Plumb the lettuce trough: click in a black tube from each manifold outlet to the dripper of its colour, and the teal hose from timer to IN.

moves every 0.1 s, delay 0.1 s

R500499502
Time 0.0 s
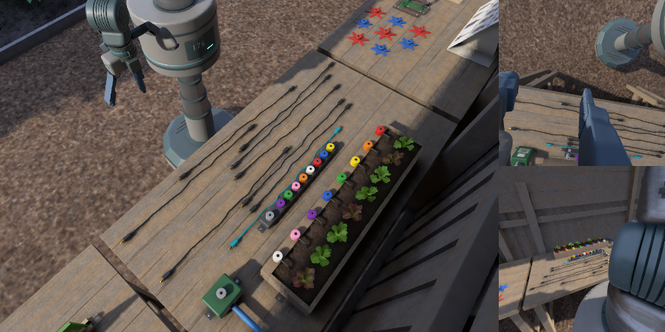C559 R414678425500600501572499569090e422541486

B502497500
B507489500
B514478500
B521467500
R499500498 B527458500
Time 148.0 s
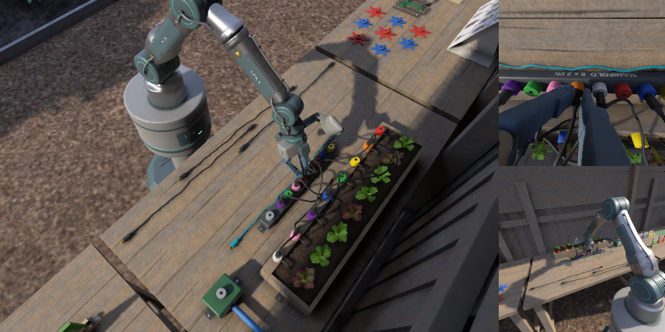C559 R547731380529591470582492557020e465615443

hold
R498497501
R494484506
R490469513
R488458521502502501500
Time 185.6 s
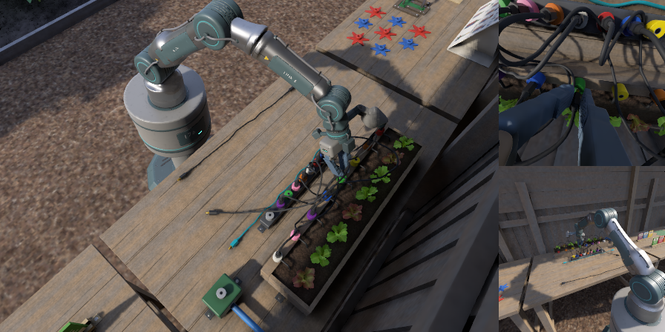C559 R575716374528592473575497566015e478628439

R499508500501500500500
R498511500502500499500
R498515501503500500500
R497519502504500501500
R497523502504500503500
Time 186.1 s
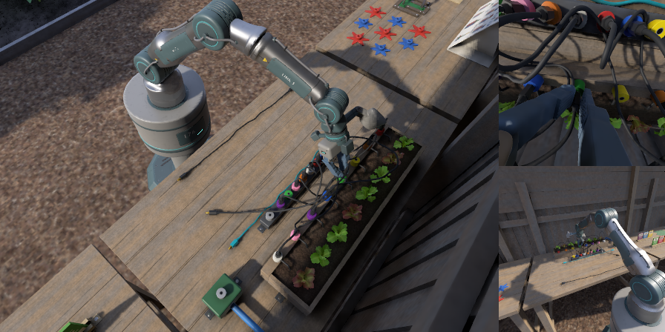C559 R575718374530592474575494566013e478628438

R497524502504500503500
R497523502
R497521502
R497514501503500502500
R498506501502500501500
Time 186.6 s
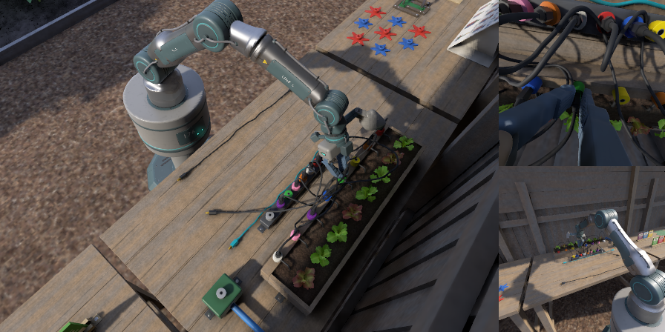C559 R575719374531592475574494567013e479629438

R498500501501501500500
R499497501
R499496501500500499500
hold
hold
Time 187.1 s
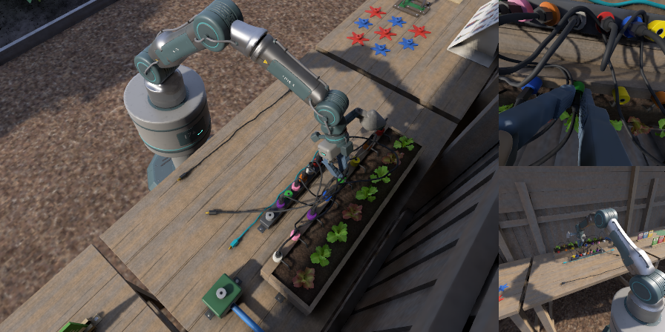C559 R575719374531592475575493566013e478628438

R499496500500500499510
R499496500500500499506
hold
R498498500500500500500
R497496501
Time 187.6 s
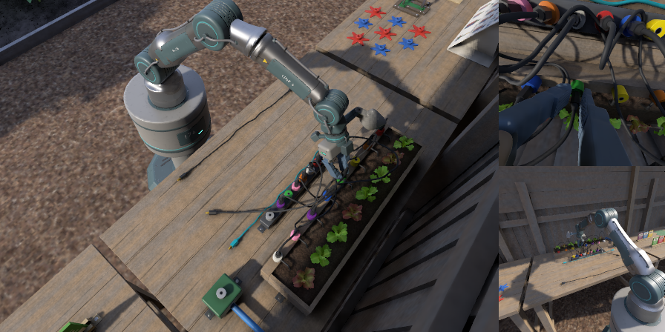C559 R575718374531592475575493566019e478628438

R492483504
R486468508
R478456511502498501500
R473454512505495503500
R469456510508492506500
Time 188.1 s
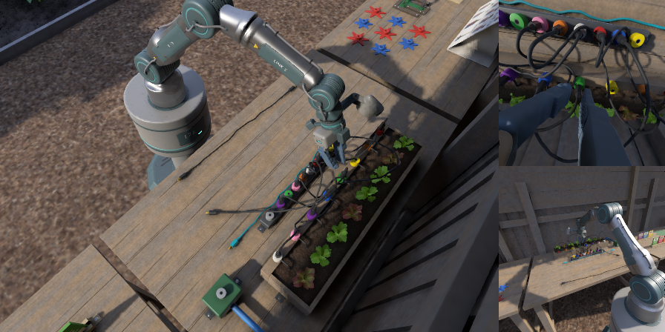C559 R569704377531592477573492568019e472621441

R466459508511490508500
R462465506512489509500
R459472504512488510500
R457480501511488511500
R456486498511488512529
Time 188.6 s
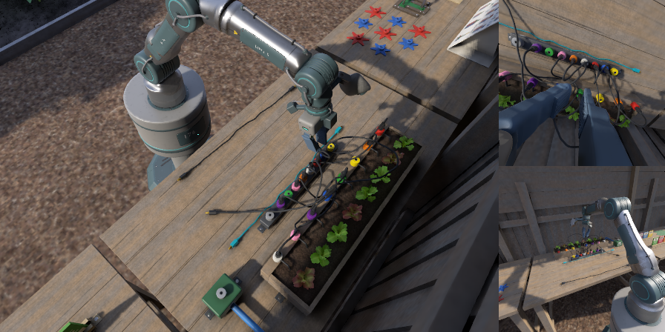C559 R550686380519598500560489579019e463615440

R455492496511488512500
R454498494511488513500
R453504492510488513500
R453509491509488513500
R453514489508488514500
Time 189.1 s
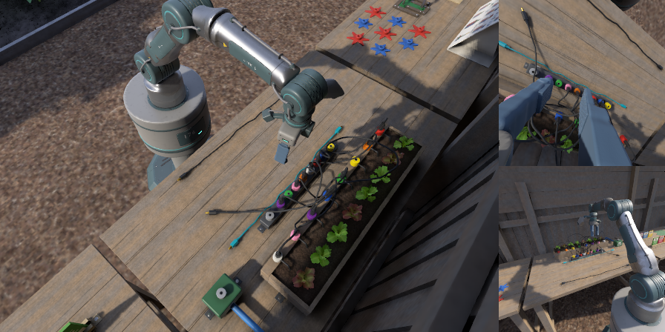C559 R526684377496598519545485588048e461618432

R453518487508489515500
R454522486507489515500
R454525486507488515500
R455527485506488516500
R457529484505489516500
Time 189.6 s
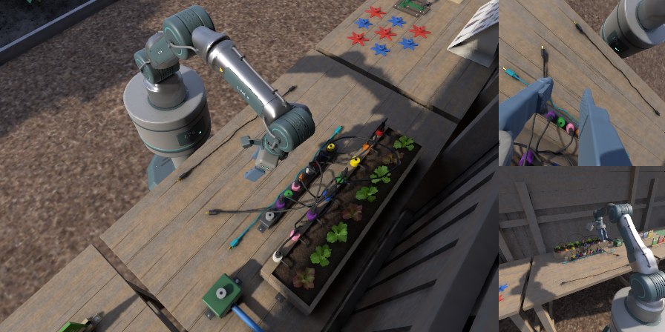C559 R502695369467590527529482594048e461624424

R459532484504489516500
R460533484503489516500
R464533485502489517500
R467533486502489517500
R470533486501489516500
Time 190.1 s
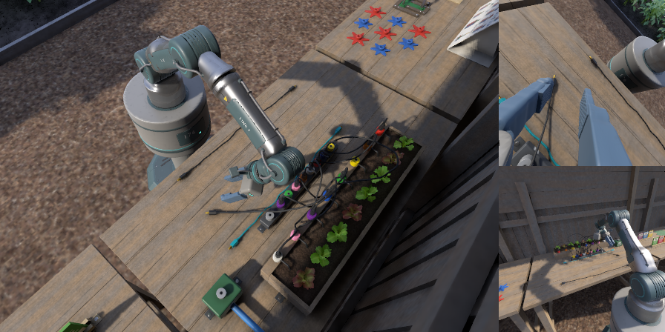C559 R482712361437574523516483597048e464633416

R472532487500489516500
R476530489499489516500
R481529491499489515500
R485528493499491512500
R489525495499495508500
